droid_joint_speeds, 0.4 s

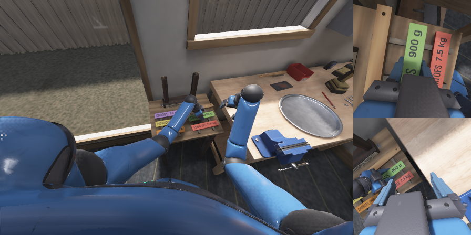R joints -3 26 114 0 -115 3, 600 -192 226, 43 2 -90, 1 -100 -2, 94. L joints -19 31 69 19 -79 -45, 638 -49 38, 22 -42 -88, -89 -46 -1, 44. Torso joints 608. Camera 101 16 763, 55 13 -83, 23 -97 0

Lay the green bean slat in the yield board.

[0.00, 0.00, -0.01, 0.00, 0.00, 0.00, 0.00, -0.06, -0.16, 0.73, -0.41, -0.17, -0.03, 0.64, 0.000]
